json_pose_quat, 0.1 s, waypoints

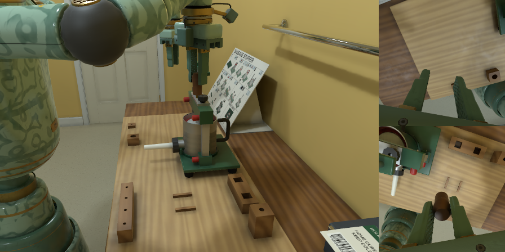R 534 -158 316, 1 1 -100, 50 -87 -1, 24. L 524 298 265, 0 0 -100, -52 -85 0, 36. Base. Camera 412 -822 485, 14 91 -39, 99 -15 -1
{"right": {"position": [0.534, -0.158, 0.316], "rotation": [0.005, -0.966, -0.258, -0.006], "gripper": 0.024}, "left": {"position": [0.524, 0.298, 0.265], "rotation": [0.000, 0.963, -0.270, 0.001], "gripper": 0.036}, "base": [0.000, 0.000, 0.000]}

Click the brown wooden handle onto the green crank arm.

{"right": {"position": [0.540, -0.143, 0.369], "rotation": [-0.005, -0.965, -0.263, -0.003], "gripper": 0.014}, "left": {"rotation": [0.001, 0.962, -0.271, 0.001]}}
